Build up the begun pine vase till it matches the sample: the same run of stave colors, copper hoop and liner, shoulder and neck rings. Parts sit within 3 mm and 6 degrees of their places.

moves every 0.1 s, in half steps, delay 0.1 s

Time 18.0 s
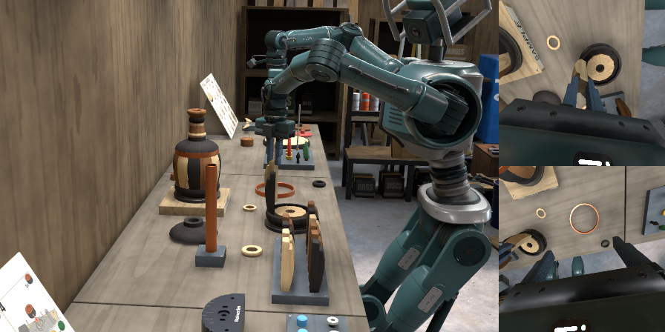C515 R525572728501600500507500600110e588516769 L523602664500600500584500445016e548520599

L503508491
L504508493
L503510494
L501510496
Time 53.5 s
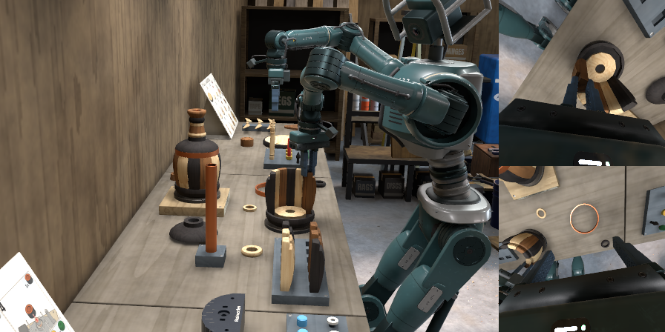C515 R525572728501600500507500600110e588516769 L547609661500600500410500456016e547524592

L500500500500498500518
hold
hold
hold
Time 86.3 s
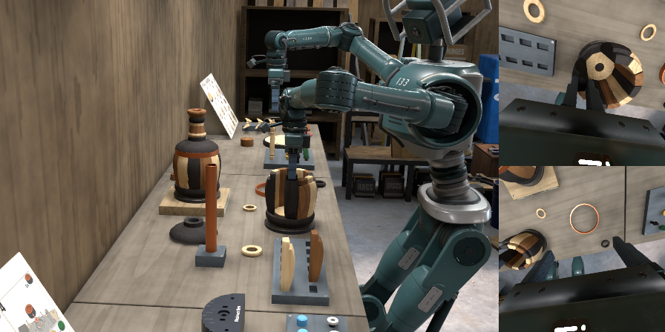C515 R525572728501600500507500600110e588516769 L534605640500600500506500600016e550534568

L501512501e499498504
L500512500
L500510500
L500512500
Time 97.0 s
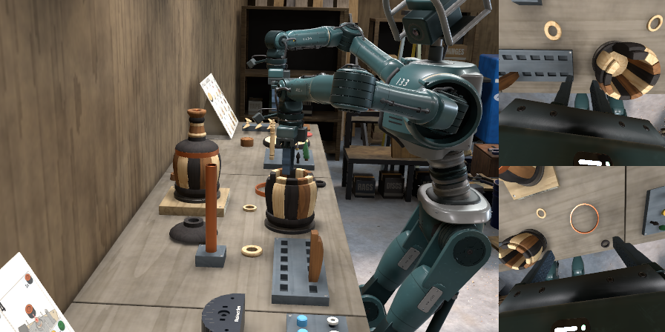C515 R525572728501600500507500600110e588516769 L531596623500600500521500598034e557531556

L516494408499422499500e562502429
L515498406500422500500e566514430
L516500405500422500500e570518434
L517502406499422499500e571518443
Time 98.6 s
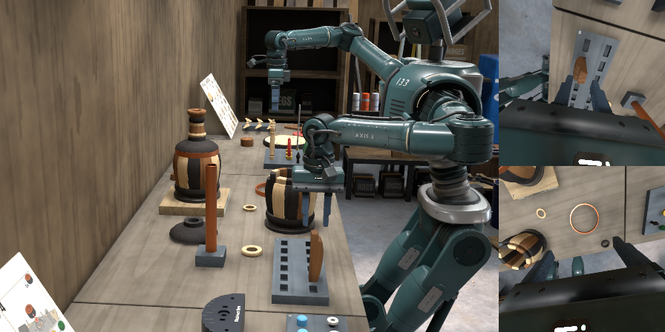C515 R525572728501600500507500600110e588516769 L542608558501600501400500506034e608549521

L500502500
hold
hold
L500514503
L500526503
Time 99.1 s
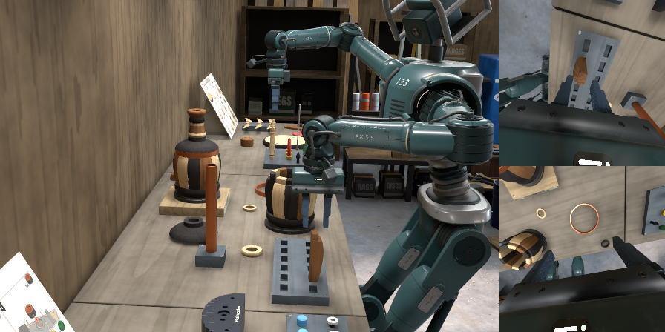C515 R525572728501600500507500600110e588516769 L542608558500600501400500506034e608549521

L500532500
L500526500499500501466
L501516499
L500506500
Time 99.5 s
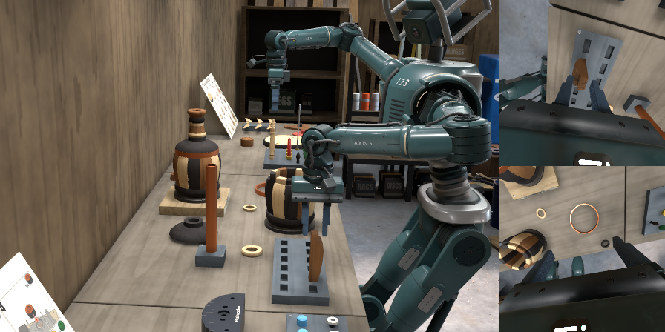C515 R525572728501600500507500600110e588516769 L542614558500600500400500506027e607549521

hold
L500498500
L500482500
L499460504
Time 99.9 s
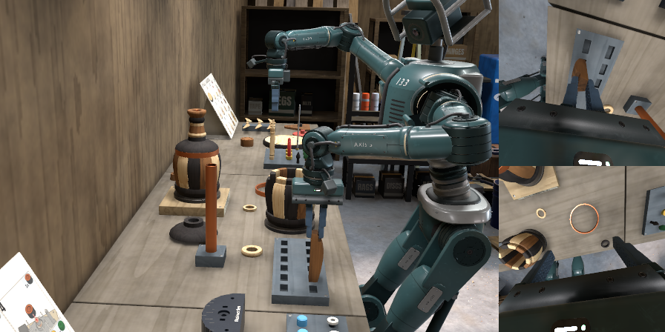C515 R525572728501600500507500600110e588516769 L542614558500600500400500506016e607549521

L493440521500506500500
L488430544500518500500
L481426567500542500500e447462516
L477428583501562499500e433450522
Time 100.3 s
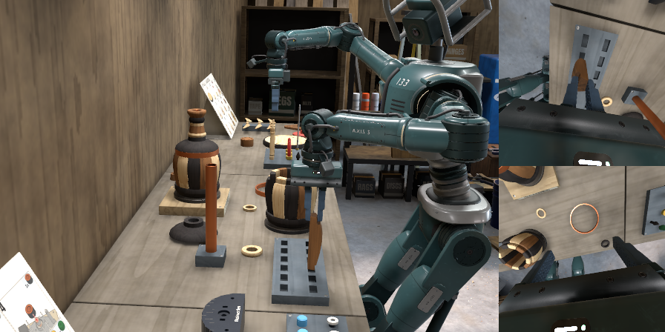C515 R525572728501600500507500600110e588516769 L541603562500600500401500512016e604547522

L475434584500574500500e430450527
L478444581500580500500e434454531
L478450581500582500500
L478452581501582499500
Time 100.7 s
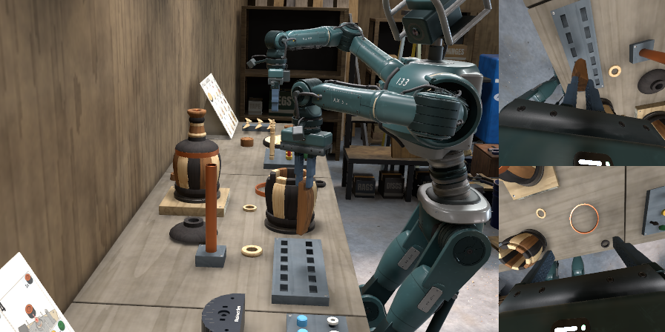C515 R525572728501600500507500600110e588516769 L536589579500600499419500559016e590537527

L477454583503582500500
L477456583501582501500e442462550
L477458585501582501500e442462555
L477460585500582500500e442466561
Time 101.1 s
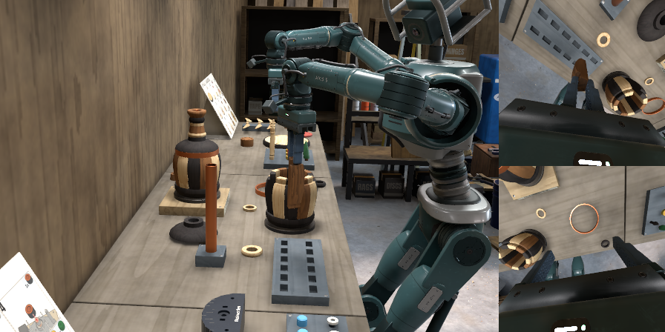C515 R525572728501600500507500600110e588516769 L532580597500600500467500594016e577529537

L475464587500582500500e444474565
L477468588501582501500e447478568
L477472588501582501500e450484571
L475478590500582500500e451488575
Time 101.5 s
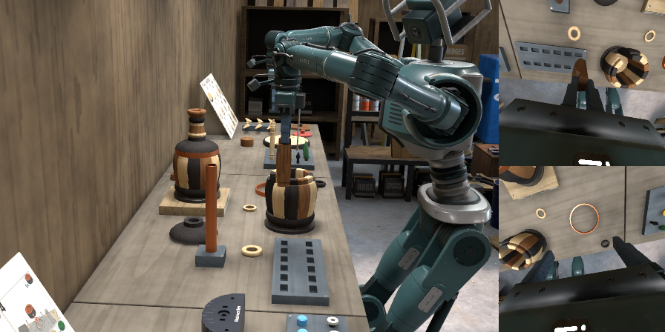C515 R525572728501600500507500600110e588516769 L527572615500600499526500597016e565523551

L474488594500584500500e453494582
L474498597501580501500e456500585
L477520588501566501500e461512576
L479544574501548501500e462536563
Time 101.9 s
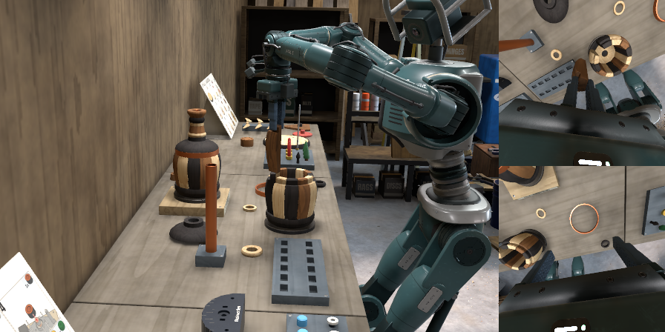C515 R525572728501600500507500600110e588516769 L521569635500600499576500565016e554521568

L486576547500528500500e468558536
L492600523500514500500e476568513
L499612507e484564499
L501608501e490554496
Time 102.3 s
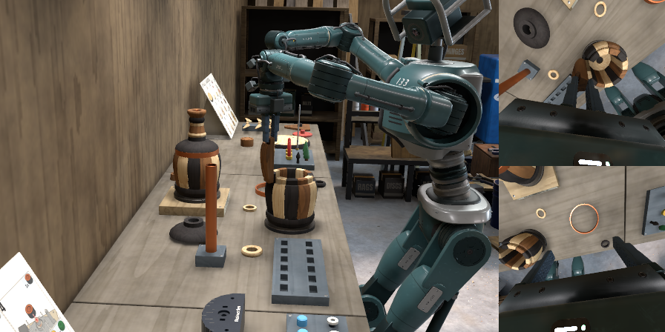C515 R524572728501600500507500600110e588516769 L518583646500600499589500545016e548531577

L501584499e496540493
L500556497e497526497
L500528500
L500512500
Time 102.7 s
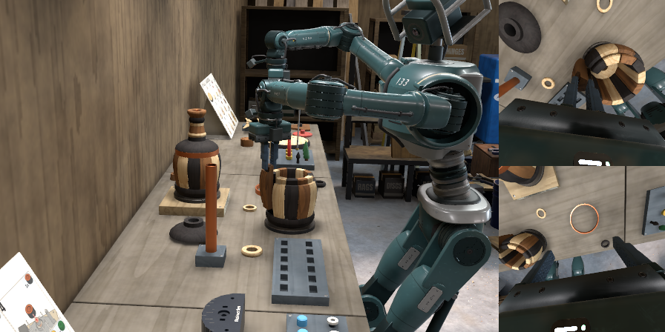C515 R524572728501600500507500600110e588516769 L518601646500600500589500545016e546540576

L500502500
hold
hold
L503500500
L506502503
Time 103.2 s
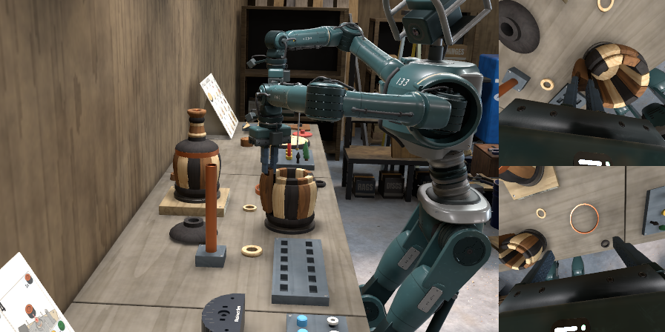C515 R525572728501600500507500600110e588516769 L518603646500600500589500545016e546541576

L507504504
L510504504
L511504505
L511502505
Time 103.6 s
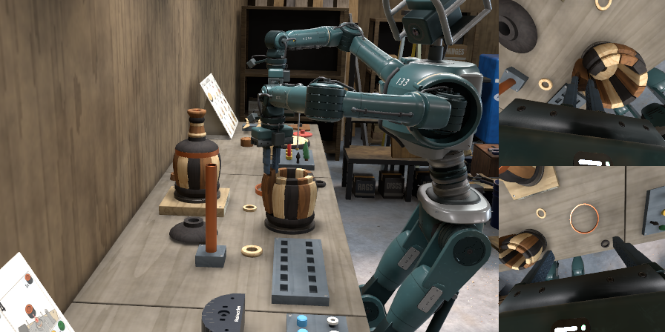C515 R525572728501600500507500600110e588516769 L520604647500600500589500545016e546541577

L511502505
L510502504
L509506503
L506508503
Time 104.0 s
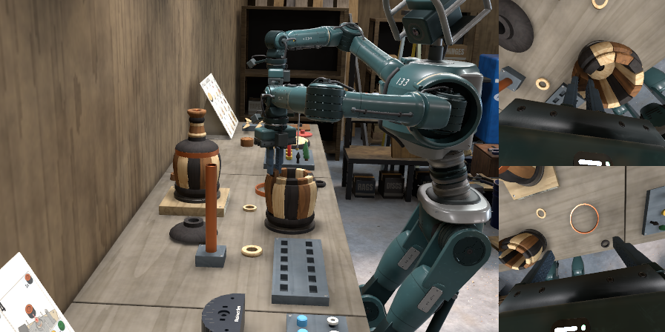C515 R525572728501600500507500600110e588516769 L522604648500600500589500545016e546542577

L504510501
L501510501
L501510501
L500512500
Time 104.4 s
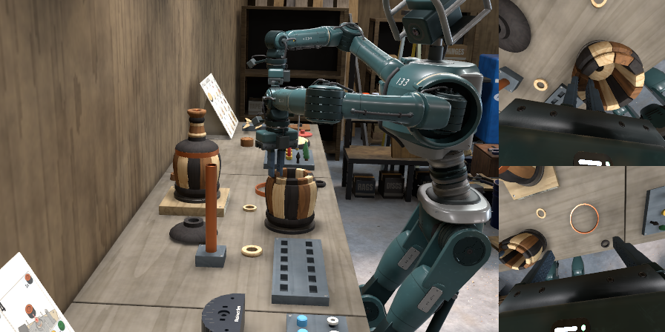C515 R525572728501600500507500600110e588516769 L523606648500600500589500545016e546543577

L500512500
L500512500
L500508500
hold
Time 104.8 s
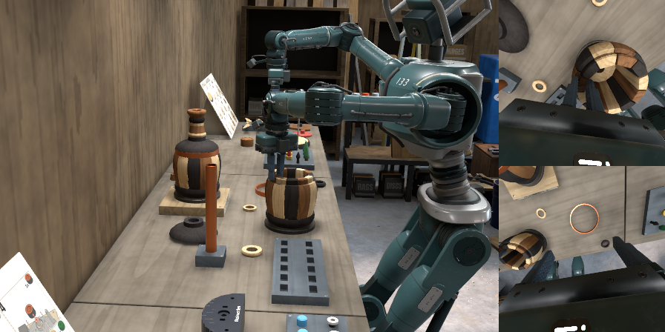C515 R525572728501600500507500600110e588516769 L523609648500600500589500545016e546544577

hold
R496514496 L500502500500500500518
R494534492500504500494 L500500500
R491562486500510500500 L500482500
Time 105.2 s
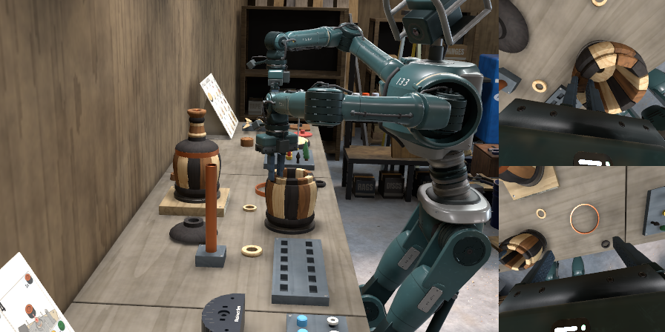C515 R524574728501600500507500600110e587516769 L523609648500600500589500545021e546544577

R488584483500518500460 L498458496
R485604481500526500461 L497442480500498500500
R487612479499530501460 L495438456500494500500e516466463
R487616479500532503460e464550491 L491440428500484500500e527466440
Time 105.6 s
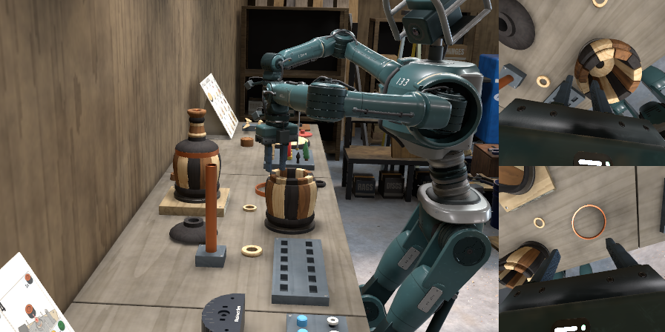C515 R521592724501600500522500598082e582521768 L523600645500600500589500546034e546541575

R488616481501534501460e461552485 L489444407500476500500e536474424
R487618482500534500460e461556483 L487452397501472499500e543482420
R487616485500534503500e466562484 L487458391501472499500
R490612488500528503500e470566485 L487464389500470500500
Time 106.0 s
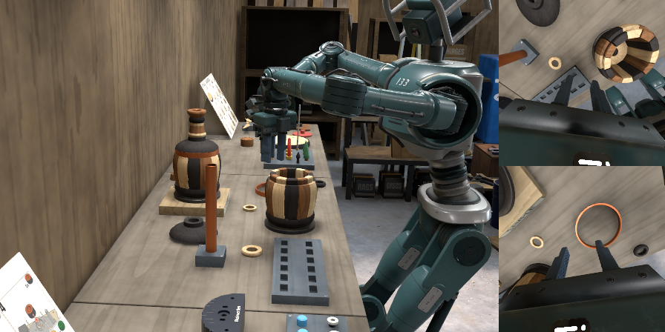C515 R519617720501600500545499589046e574532764 L520589626500600501580500560034e554535561

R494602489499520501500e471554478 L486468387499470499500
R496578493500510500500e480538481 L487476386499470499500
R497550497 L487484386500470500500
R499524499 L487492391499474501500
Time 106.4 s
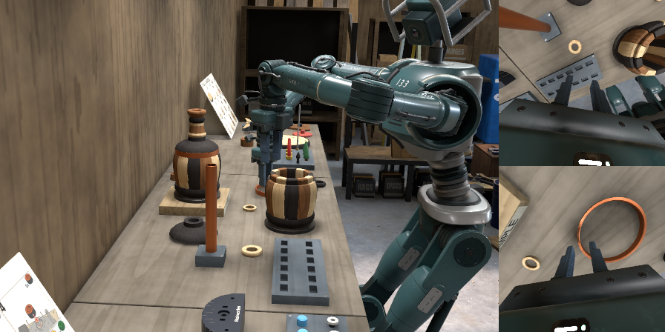C515 R517636718501600500556499583028e568543760 L518583602500600501565499576034e565535546

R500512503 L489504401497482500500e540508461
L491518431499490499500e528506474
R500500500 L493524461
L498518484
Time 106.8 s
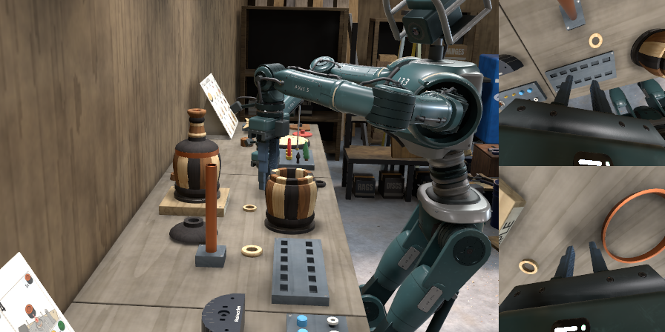C515 R517639718500600500555500583028e567545760 L516584584500600501556500583034e573537537

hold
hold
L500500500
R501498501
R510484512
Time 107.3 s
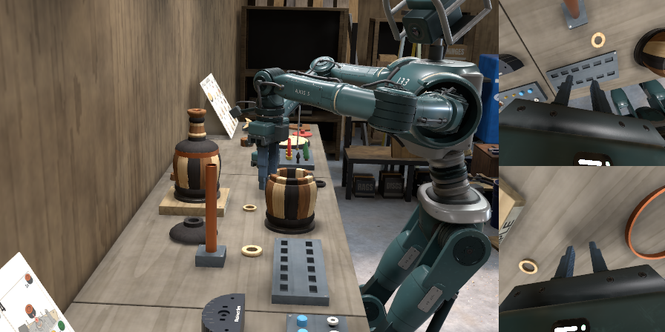C515 R517639718500600500555500583028e567545760 L515586583500600500556500583034e574538536

R521470528
R532474544e548498551
R541492553e552516555
R532516539500500500500e533520534
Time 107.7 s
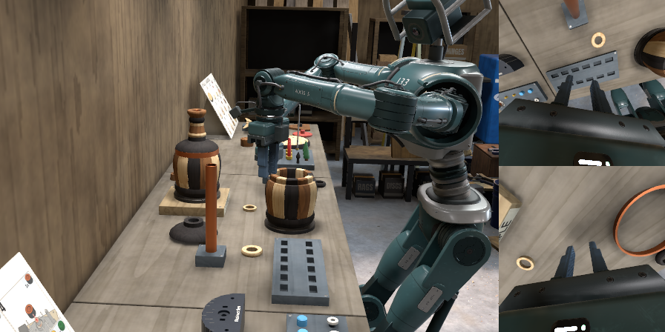C515 R521634723500600500555500583028e572543766 L515586583500600500556500583034e574538536

R513528518
R504528504
hold
R500504500
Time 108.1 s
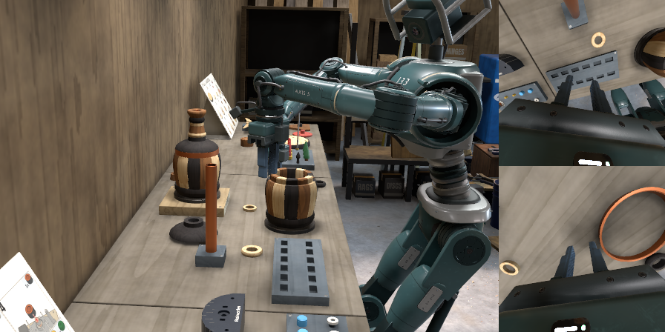C515 R525639728500600500555500583028e577547770 L515586583500600500556500583034e574538536

hold
hold
hold
R507482510
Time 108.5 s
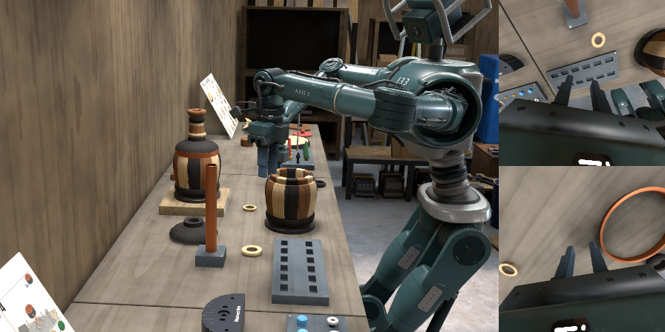C515 R525639728500600500555500583028e577547770 L515586583500600500556500583034e574538536

R515468522
R524474533
R526494539
R519516529e527518521
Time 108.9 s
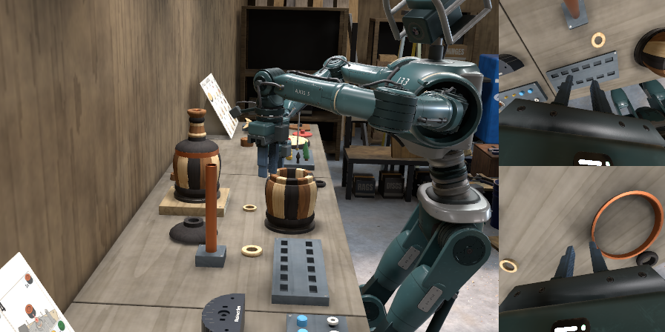C515 R528634732500600500555500583028e581545774 L515586583500600500556500583034e574538536

R509528514e510528510
R503524503e499520499
R500512500
L500502500
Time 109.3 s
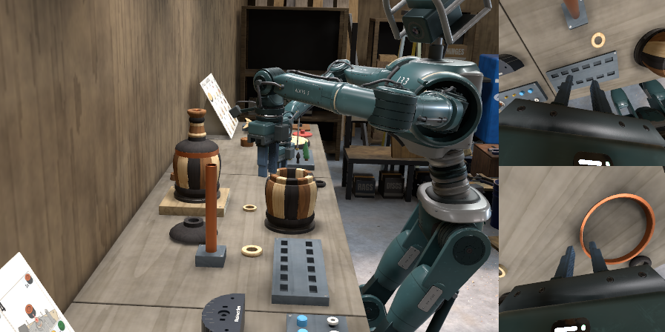C515 R531638736500600500555500583028e585548776 L515586583500600500556500583034e574537536

hold
hold
R500512500
R500522500
R500526500
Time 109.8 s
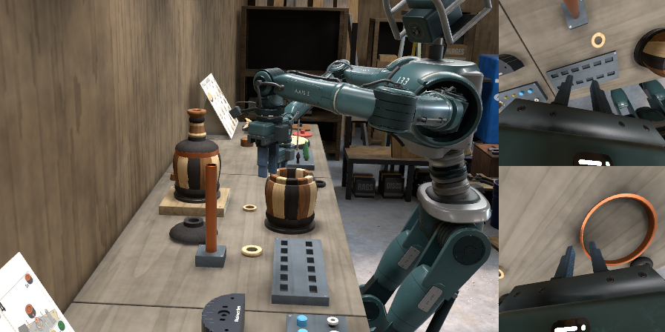C515 R531640736500600500555500583028e584549776 L515586583500600500556500583034e574538536

R500522500500500500472
R499514499
hold
R500500500
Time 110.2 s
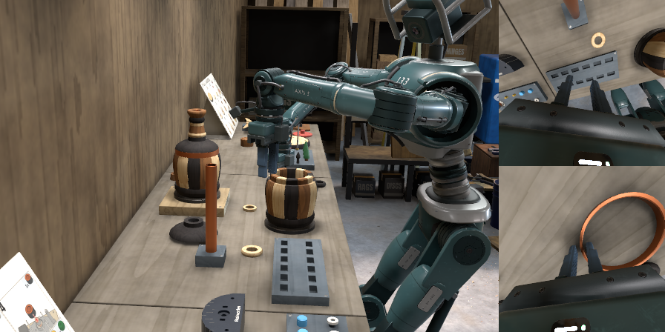C515 R530644736500600500555500583014e583551775 L515586583500600500556500583034e574538536

hold
hold
R500496500
R500476500500502500500
R498448496500506500500
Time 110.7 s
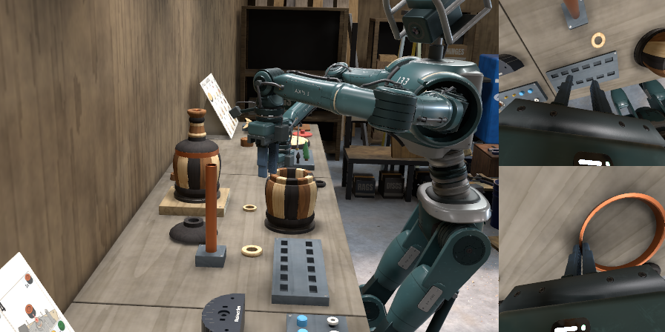C515 R530644736500600500555500583005e583551775 L515586583500600500556500583034e574538536

R498416482500522500500
R498398468501542499500e503458500
R496400452501562499500e491458492
R497412442501576499500e483460483
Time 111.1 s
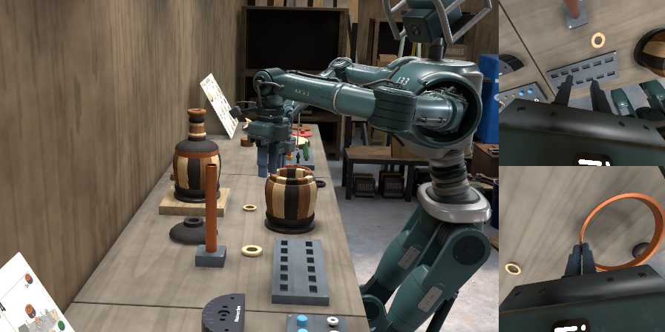C515 R530629733500600500568501573005e585545777 L515586583500600500556500583034e574538536

R497424434500582500500e475462477
R497432428500582500500e470466471
R494436422500582500500e464464463
R495442418499582499500e459466456
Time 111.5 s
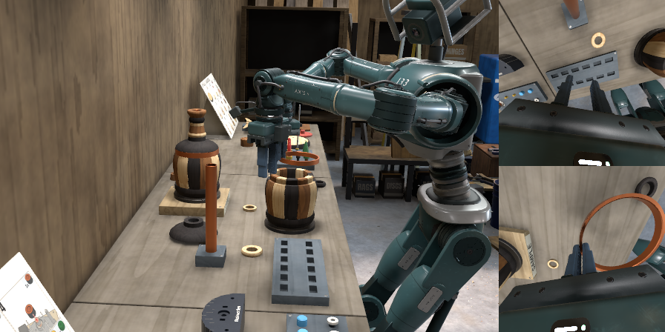C515 R530612719499600500597501525005e581537772 L515586583500600500556500583034e574538536

R495448415499582499500e458466449
R495452412499582499500e457464443
R495458410501582499500
R495462407501582499500
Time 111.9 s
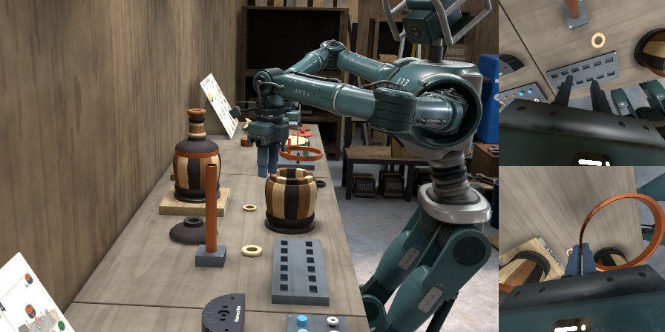C515 R529601702499600500594500466005e572530762 L515586583500600500556500583034e574538536

R493468403499582499500
R494476398497578500500
R495492404499558499500
R496506417499536499500
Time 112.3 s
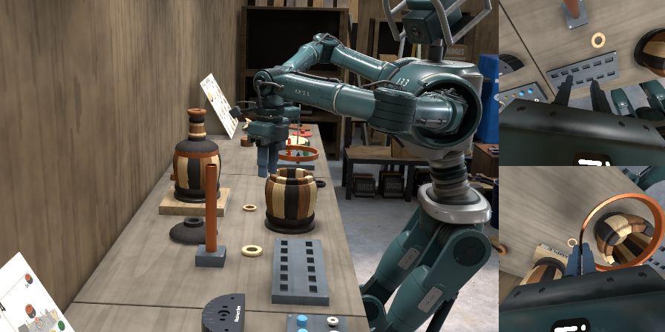C515 R528595681500600500559500419005e563524746 L515586583500600500556500583034e574538536

R499520449499516499500e480502454
R499526480
R500520497499500501500
R500512500
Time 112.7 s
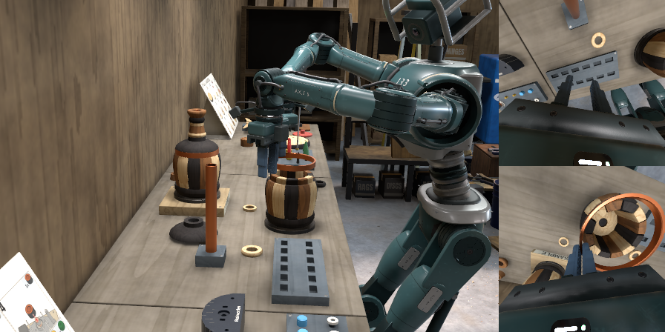C515 R527598669500600501545500411005e559524736 L515586583500600500556500583034e574538536

hold
R499502499
R500500500
R500500500499500499500
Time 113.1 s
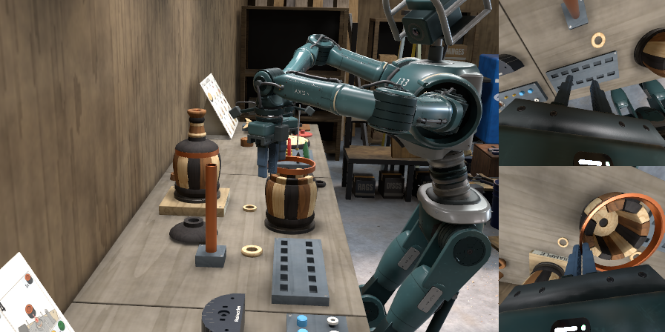C515 R527600669500600501545501411005e558525735 L515586583500600500556500583034e574538536

hold
R500498500
hold
R501500499500500500500
R503504494501500501500
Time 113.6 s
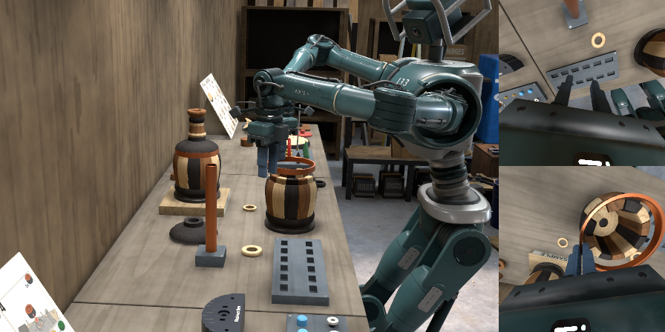C515 R527600669500600500545500411005e558525735 L515586583500600500556500583034e574538536

R503508494503500503500
R503508494
R501508496
R501510499500500500500
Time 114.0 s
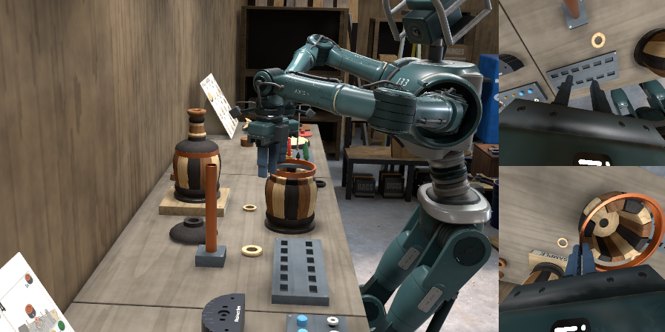C515 R528602668498600502545503410005e558525734 L515586583500600500556500583034e574538536

R500510500
R500510500
R500510500
R500508500
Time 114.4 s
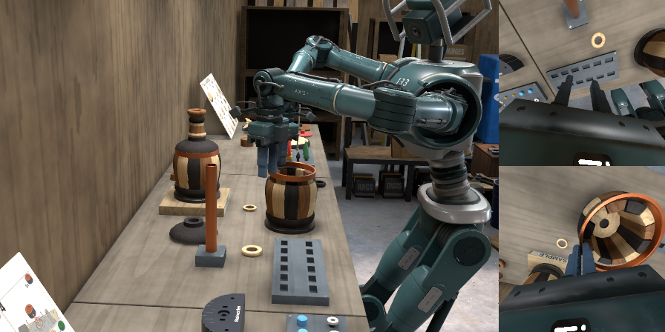C515 R528604668498600503545503411005e557526733 L515586583500600500556500583034e574538536

R500504500
hold
hold
hold
R500500500500500500512 L490476502500496500506
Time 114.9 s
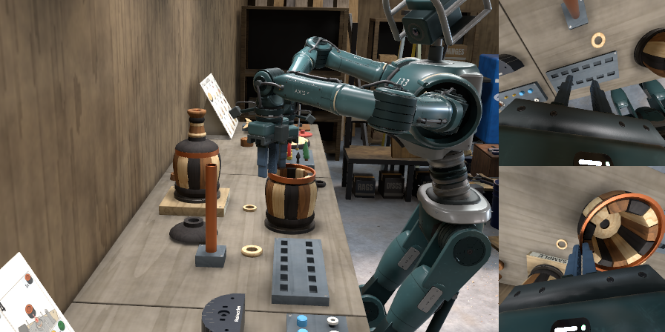C515 R528606668498600503545503411005e557527733 L515586583500600500556500583034e574538536

R500496500 L476454505500492500516
R500478503 L444438513500482500500
R500458511 L413440516500472500500
R498444537 L390450520499466501500e430466585
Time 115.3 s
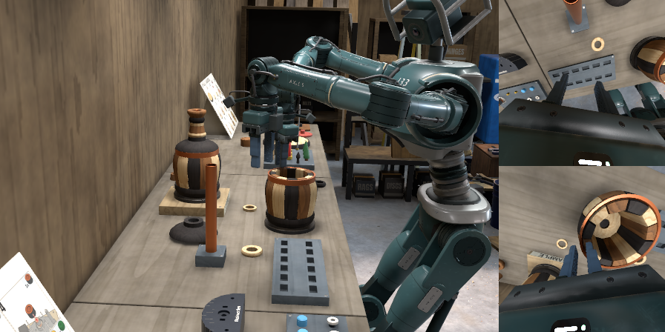C515 R528604668498600503545503411017e557526733 L510578584500600500550500587050e570535541

R498438567 L385470523499464501500e428474600
R497440591497500500500 L399498520499470501500e439490594
R494448605 L423526515499480501500
R494458613497500500500 L455540507499490501500
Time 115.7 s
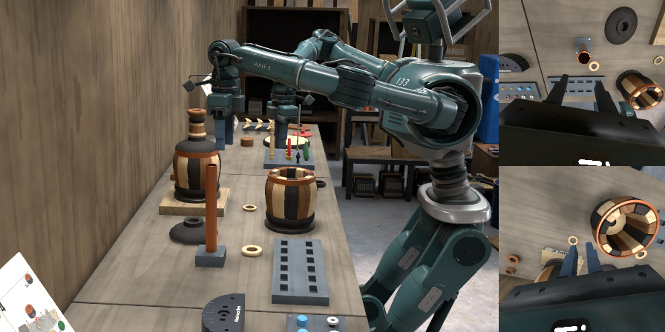C515 R527591681498600502545503410017e564520745 L487571589500600500528499596050e555530560

R496464615 L482542502
R496470618497500500500e563506576 L496530499
R496478618e561508566 L499514499
R494492613
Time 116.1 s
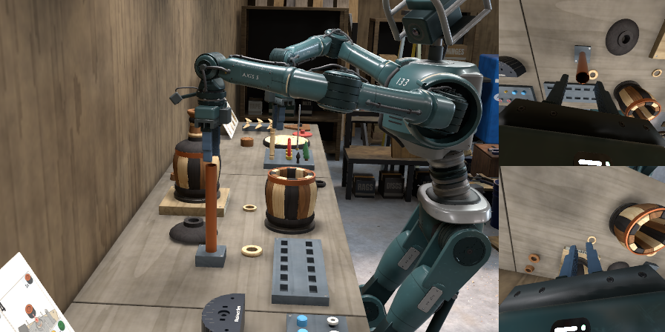C515 R526583705497600499545501411017e576521762 L482579590500600500524500597050e552534565

R496504603500500500500 L500502500
R496518574
R498526542
R499520516
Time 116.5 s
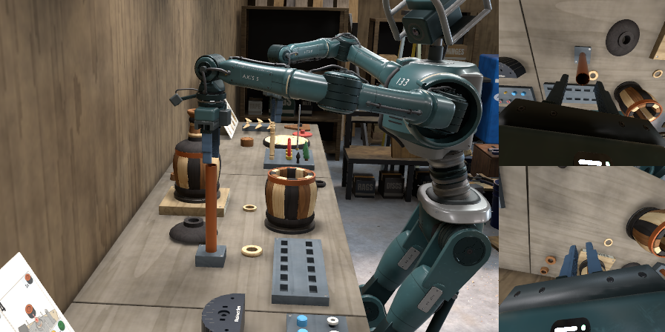C515 R525584726497600498545499411017e586525773 L481579590500600500524500597050e552534565

hold
hold
hold
L500514503
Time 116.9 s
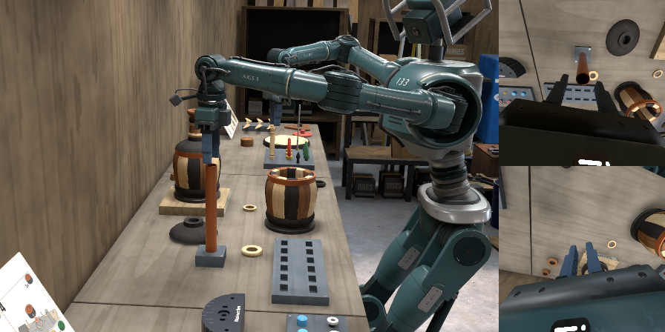C515 R525586728497600499545500411017e587527774 L481579590500600500524500597050e552534565

L500530503
L501540501
L500540500
L500540500
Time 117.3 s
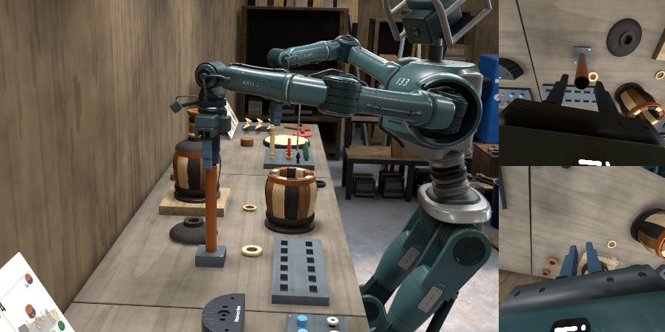C515 R525586728497600499545500411017e587527774 L482584590500600500524500597050e552536564

L500542500
L500538500
L500532500500500500460
L500516500500500500460
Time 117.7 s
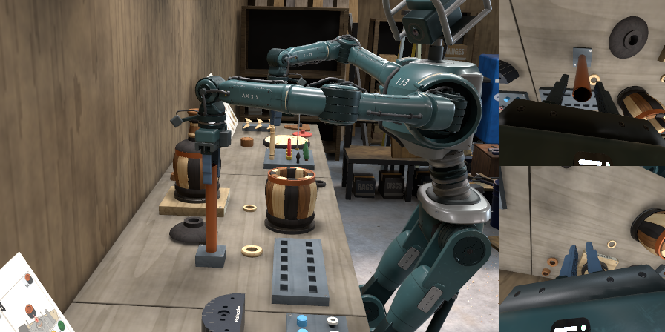C515 R525586728497600499545500411017e587527774 L481593590500600500524500597050e552541563

L500506500500500500460
L500500500500500500462
hold
hold
